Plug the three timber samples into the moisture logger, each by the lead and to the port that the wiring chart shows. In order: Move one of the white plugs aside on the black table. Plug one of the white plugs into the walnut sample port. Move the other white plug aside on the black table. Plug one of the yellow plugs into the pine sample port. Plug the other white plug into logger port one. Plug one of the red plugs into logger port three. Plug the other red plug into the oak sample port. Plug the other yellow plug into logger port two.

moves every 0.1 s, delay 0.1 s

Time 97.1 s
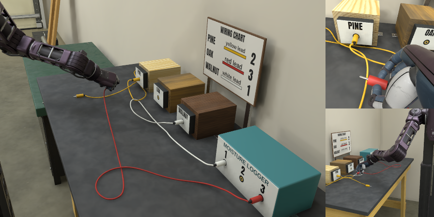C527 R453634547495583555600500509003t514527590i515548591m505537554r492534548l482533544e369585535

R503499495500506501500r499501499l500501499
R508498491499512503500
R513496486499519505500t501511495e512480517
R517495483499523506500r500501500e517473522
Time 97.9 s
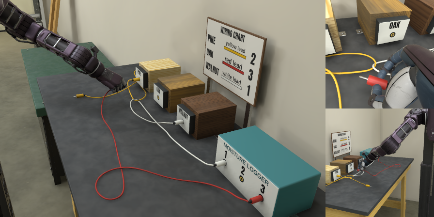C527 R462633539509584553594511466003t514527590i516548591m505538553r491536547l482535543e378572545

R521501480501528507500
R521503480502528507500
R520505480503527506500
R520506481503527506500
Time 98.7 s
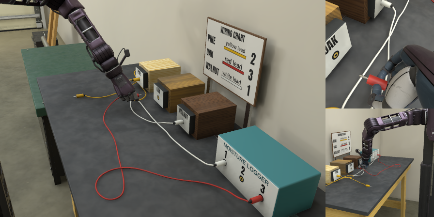C527 R481636524531585543544528414003t515527590i515547592m505538553r491536547l482535543e414546545

R518504505501504500500e510512492
R518504507e500521496
R517505507e498523496
R511503504e498517497
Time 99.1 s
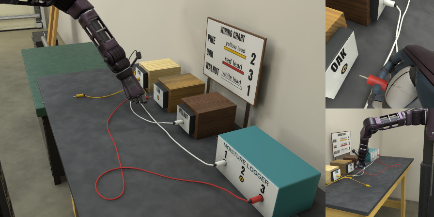C527 R489639526533584542537530412003t515527590i515547592m505538553r491536547l482535543e420547541

R504501500500501500500e500508498
hold
R498499499
hold
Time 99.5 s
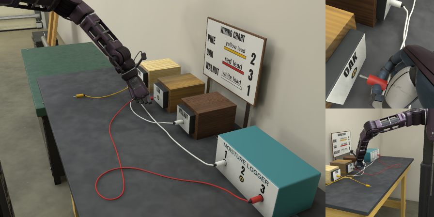C527 R493640527533584542536530412003t515527590i515547592m505538553r491536547l482535543e420551541

hold
R501499499499498502500
R502499499498497503500e500508498
R503499499
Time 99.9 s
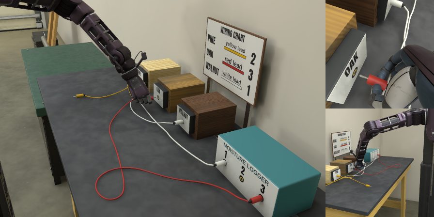C527 R493640527531585542537530412003t515527590i515547592m505538553r491536547l482535543e420551540

R502499501e497510499
R502499501e496510499
R502499501e496511499
R503499501e497510498
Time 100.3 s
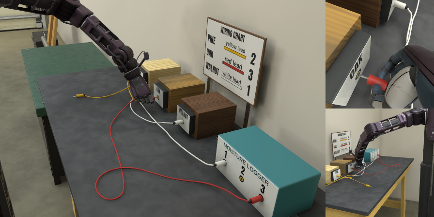C527 R495640528530586541537529412003t515527590i515547592m505538553r491536547l482535543e419555540

R503499501e498509498
Re500507498
hold
hold
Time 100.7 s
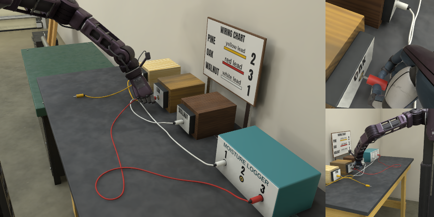C527 R496640528530586541537529412003t515527590i515547592m505538553r491536547l482535543e418558540

hold
R501499502t502520488i504482486
R503499503e498508498
R504499503e498510497
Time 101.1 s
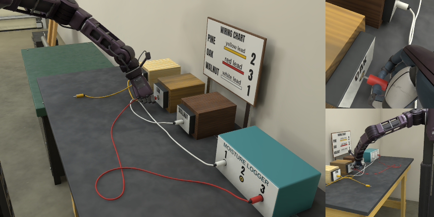C527 R496640528530586541537529412003t515527590i515548592m505538553r491536547l482535543e417558540

R505499504i505481485e499510496
R505499504e500509496
R505499504e500509496
R505499505e500509496
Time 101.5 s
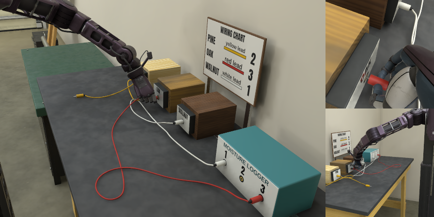C527 R497640529530586541537529412002t514528590i515548592m505538553r491536547l482535543e417561539

R505499505e500508496
R506499505e501507496
R506500505e501508495
R505499504e500508495
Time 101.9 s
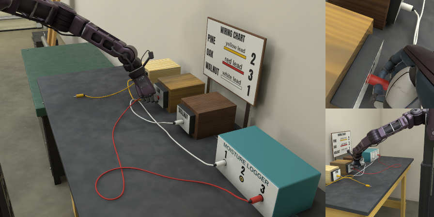C527 R499640530530586541537529412002t513528590i515548592m505538553r491536547l482535543e416564538

Re500508496
R502499502
R499499500e496505500
R497499499e494504501
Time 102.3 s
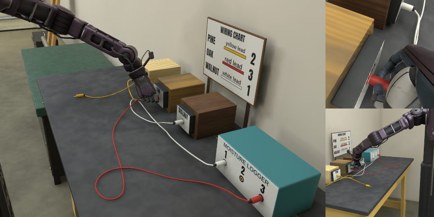C527 R499640530530586541537529412002t513528590i515548592m505538553r491536547l482535543e415567537

R495499498e494505501
Rt503520488i504481486e496504500
hold
hold
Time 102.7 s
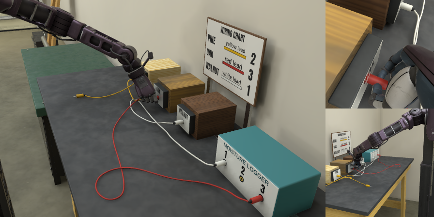C527 R498640529530586541537529412002t515528590i515548592m505538553r491536547l482535543e413568537

hold
Rt501511495i502489494
Rt499500500i500499500
Rt500498500i500502500
Rt500496500i500504500
Rt499490499i499511499m500499502r500500501l500500501
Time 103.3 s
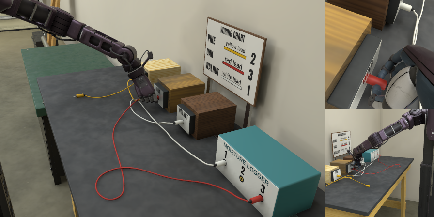C527 R498640529530586541537529412005t515526591i515550592m505538553r491536547l482535543e413569537

Rt499490500i498512499m500500505r500499504l501498502
Rt500495500i499508499m500500505r500499503l500498504
Ri499502500m500500505r500499505l500499503
R497494499t500502500i500499500m500500505l500500502
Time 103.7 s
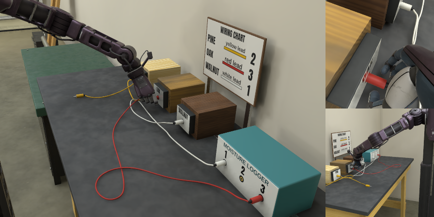C527 R498640529530586541538529412019t514517591i514561591m505537557r492535550l482533546e413569537

R494484497m500499504r500500503l500501503
R488475495
R481473492m500500501r500500502l500500501
R477476491l500500501
